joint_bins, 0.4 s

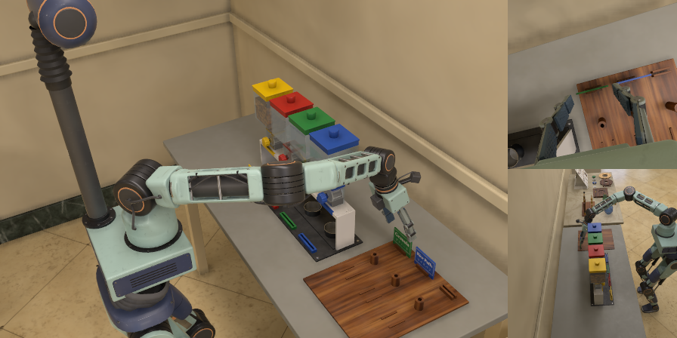R joints 49 77 65 76 101 -53 -155, 701 -161 861, 33 -1 -94, -1 -100 0, 87. Torso joints 392. Base. Camera -153 -1119 1945, 32 76 -57, 89 -44 -8

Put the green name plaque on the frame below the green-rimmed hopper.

119 141 122 112 123 135 125 161 128 128 128 128
